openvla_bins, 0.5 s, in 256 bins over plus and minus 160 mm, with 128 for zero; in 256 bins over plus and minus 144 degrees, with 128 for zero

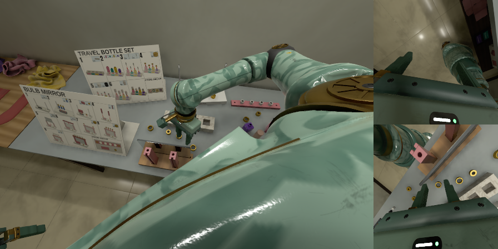R -13 54 534, -6 68 73, -72 -54 44, 40. L -461 324 356, 0 49 87, 82 -50 28, 110. Base. Head -35 60. Camera 657, 0 -50 -87

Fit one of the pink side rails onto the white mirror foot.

104 162 95 127 109 108 93 128 128 128 128 128 128 255 128 128 128 128 128
